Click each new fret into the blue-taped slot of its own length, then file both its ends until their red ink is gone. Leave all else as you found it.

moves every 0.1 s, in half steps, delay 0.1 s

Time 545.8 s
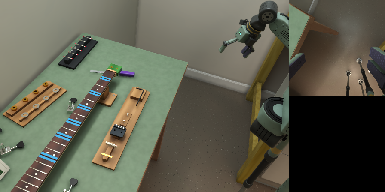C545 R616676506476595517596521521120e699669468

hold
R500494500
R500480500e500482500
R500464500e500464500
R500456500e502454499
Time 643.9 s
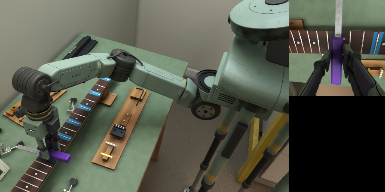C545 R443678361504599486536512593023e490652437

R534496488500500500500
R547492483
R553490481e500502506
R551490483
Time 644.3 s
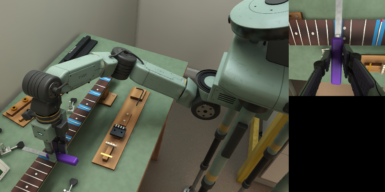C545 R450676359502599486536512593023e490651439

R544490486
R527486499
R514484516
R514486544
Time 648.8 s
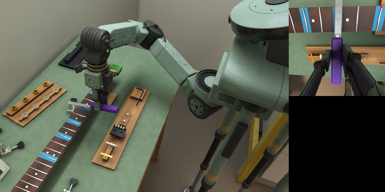C545 R472676412504599486536512593023e515651490

R449516517e500488494
R457514516
R474502516
R493490522
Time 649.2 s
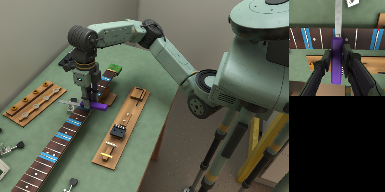C545 R463678416504599486536512593023e515650489

R511488543
R524492566
R526498578
R527502573e554504544
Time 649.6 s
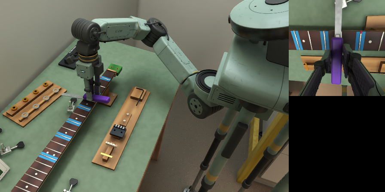C545 R467676428504599486536512592023e522651496

R522508554e550490531
R519514527e537488519
R524508506
R535498491
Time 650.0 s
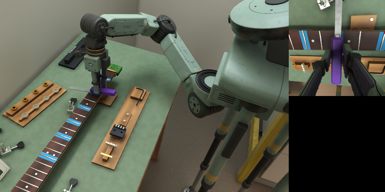C545 R470678435504599486536512593023e530650501

R548490485
R553488481
R549490482
R542490487
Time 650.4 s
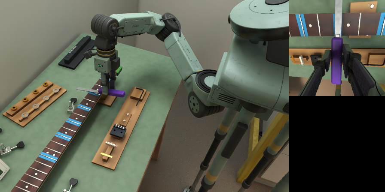C545 R481676432503599486536512593023e535647503

R529484498
R513482519
R515486548
R524494572
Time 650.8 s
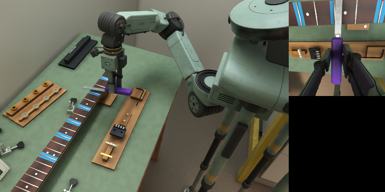C545 R485673433504599486536512593023e538646504

R530498583e576504532
R530502583e578500527
R525508561
R515516535
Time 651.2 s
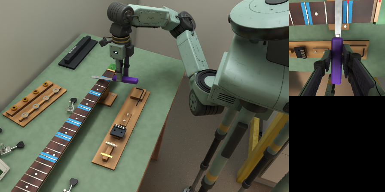C545 R491673450504599486536512592023e551648510

R490518519
R469514514e493490494
R454514515e489474487
R449516517e481482488
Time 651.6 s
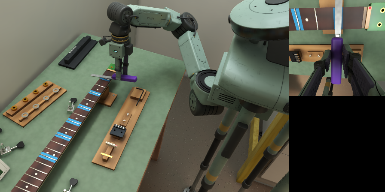C545 R487676454504599486536512593023e554648510

R450516516
R457514516
R476510509
hold
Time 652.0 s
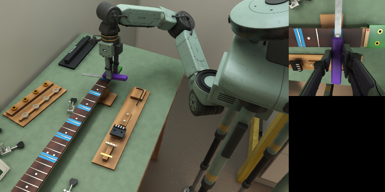C545 R479678457504599486536512593023e550648509

hold
hold
R498484501
R496464506499498498500
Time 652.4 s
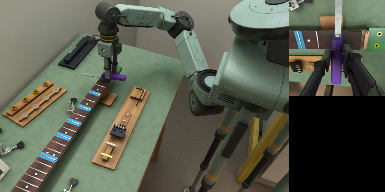C545 R478678458504599486536512593023e549648509

R502452529499494503500
R511454560499488509500
R522470596499486515500e563510522
R528488617499484515500e585508522
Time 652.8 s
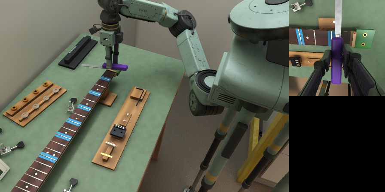C545 R479669466501599485530514594023e552646509

R532496627499484515500e592508518
R532502627502484516500e588508513
R527530609502484516500e580528515
R521564580502484516500e575532513
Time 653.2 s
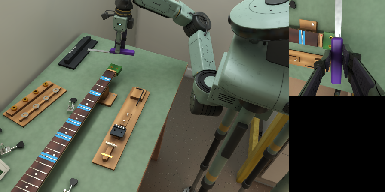C545 R486670494490598484516517597023e573650514

R511602536501486515500e565548515
R503614497502488510500
R499612479500492506500
R498592482
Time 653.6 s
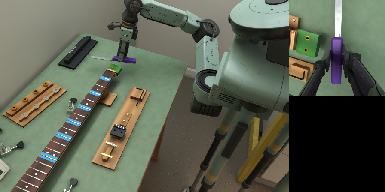C545 R488690497484597484506517598023e582658516

R500564489
R500540494
R501526496
R500520494
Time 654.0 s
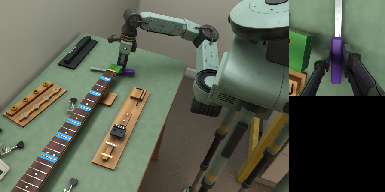C545 R488702495484597484506518598023e584666518

hold
R500504500
hold
hold
R500502500500500500510
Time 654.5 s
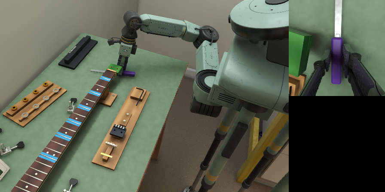C545 R488704495483597484506518598023e584667518

R500502500500500500509
hold
hold
R500500500
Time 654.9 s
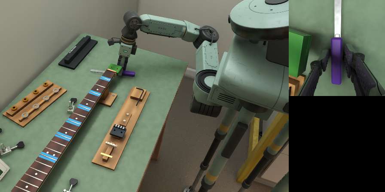C545 R488704495483597484506518598032e584667518

hold
R499492503
R499476504
R499452509501502504500
R500428513502502510500
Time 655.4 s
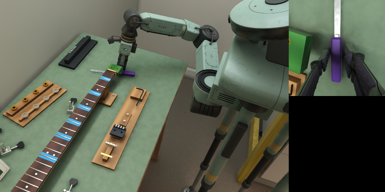C545 R487699496482597484506517598032e584665517

R500406517501502521500
R499392520502504529500
R499390520501506532500
R498396518500506530500
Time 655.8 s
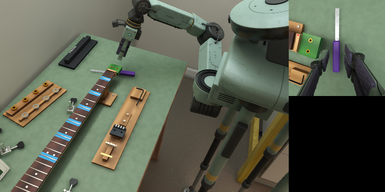C545 R487681499468594486506517598032e588662516

R499416515501504525500
R500440511501502519500
R498462507500502513500
hold
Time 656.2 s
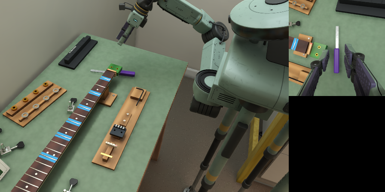C545 R487665502452587487506517598032e593659515

hold
hold
hold
hold
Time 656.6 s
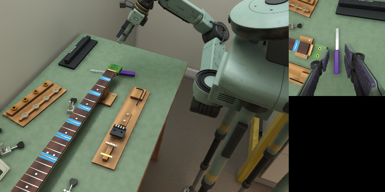C545 R487664502451586487506517598032e593659515

R500500500
hold
hold
hold
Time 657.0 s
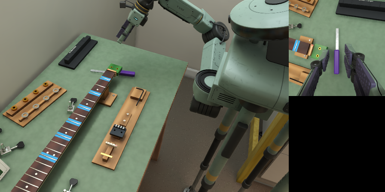C545 R487664502451586487506517598032e593659515

done
